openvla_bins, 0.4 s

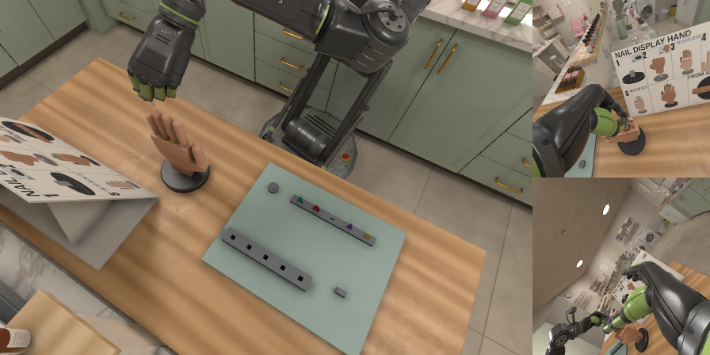R -355 -496 615, 45 69 -57, -89 36 -27, 96, tips 15 -12 123, 21 106 124, 4 106 125, -13 107 122, -28 104 102. L -209 -149 537, -35 39 85, 30 -81 50, 0, tips 15 -39 124, 17 -51 125, 6 -45 63, -10 -43 56, -22 -42 51. Base. Camera 643, 1 -48 -87

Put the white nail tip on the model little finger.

128 128 128 128 128 128 255 128 128 128 128 128 128 128 128 128 128 128 128 128 128 128 123 133 140 128 128 128 0 128 128 128 128 128 128 128 128 128 128 128 128 128 128 128 128 128 128
